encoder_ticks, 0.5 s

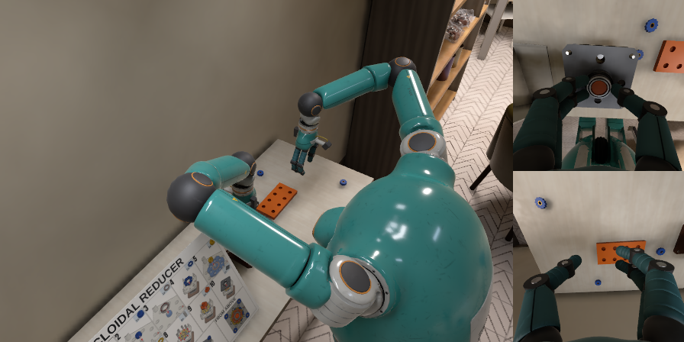R joints 86 82 -72 124 95 -82 -28, 383 -260 162, 1 0 -100, 1 100 0, 49, tips 0 -34 145, 12 33 147, -12 33 147. L joints 121 40 -109 106 -71 59 -11, 411 38 135, 1 1 -100, 0 -100 -1, 30, tips 0 26 146, 12 -21 147, -12 -21 147. Torso joints 474. Base. Camera -83 642 1082, 43 -59 -69, -82 -58 -2
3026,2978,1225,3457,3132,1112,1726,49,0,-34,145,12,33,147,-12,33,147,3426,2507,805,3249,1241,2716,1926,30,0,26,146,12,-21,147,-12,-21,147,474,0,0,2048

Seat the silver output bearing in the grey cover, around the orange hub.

3027,2978,1225,3457,3133,1112,1726,49,0,-34,145,12,33,147,-12,33,147,3423,2505,804,3248,1237,2714,1927,15,0,22,145,12,-17,146,-12,-17,145,474,0,0,2048
